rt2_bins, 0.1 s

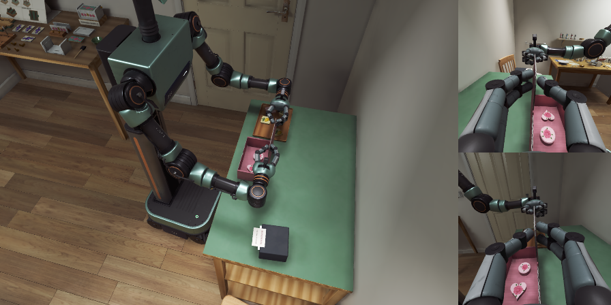R 542 -54 243, -9 100 0, 100 9 -2, 3, tips 0 -10 145, 12 10 147, -12 10 147. L 529 104 243, 9 -100 0, -100 -9 2, 5, tips 0 12 145, 12 -10 147, -12 -10 147. Base. Camera 686 -850 1261, -23 56 -79, 94 34 -3

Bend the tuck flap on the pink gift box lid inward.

0 125 128 127 130 103 128 255 128 129 128 128 127 128 128 127 128 125 127 127 129 104 128 255 128 127 128 128 129 128 128 129 128 128 128 128
